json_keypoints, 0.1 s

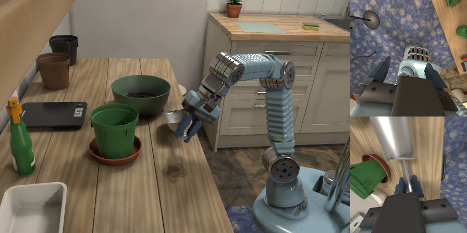R 460 -386 920, 40 -29 -87, -57 66 -49, 21. L 425 203 943, 0 0 -100, 0 -100 0, 94. Camera 1144 68 1420, -72 -51 -47, -60 80 5
{"right": {"points": [411.0, -351.2, 1024.4, 471.2, -399.6, 930.4, 447.9, -372.8, 910.5]}, "left": {"points": [424.8, 202.6, 1063.4, 424.5, 145.7, 943.4, 424.5, 259.7, 943.4]}}

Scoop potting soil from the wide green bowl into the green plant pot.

{"right": {"points": [379.7, -351.9, 1068.2, 446.1, -393.8, 976.9, 435.6, -381.1, 965.6]}, "left": {"points": [424.5, 202.9, 1063.3, 424.4, 145.9, 943.3, 424.4, 259.9, 943.4]}}
